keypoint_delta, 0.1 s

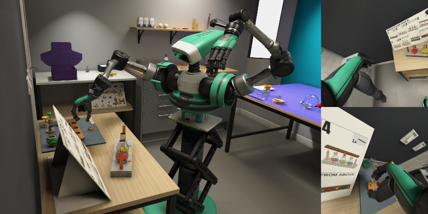R -365 490 1197, 0 100 1, -99 0 15, 37, tips 15 21 124, 23 73 126, 6 73 125, -10 40 66, -22 39 59. L 231 170 1004, 0 100 0, 64 0 77, 96, tips 15 12 123, 21 -106 124, 4 -106 125, -13 -107 122, -28 -104 102. Base. Camera 656, 2 32 95, 100 -5 0

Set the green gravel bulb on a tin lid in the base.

R449501498494500506502500493t500501500i500500500m500500500l500500500 L500500500 B500500500
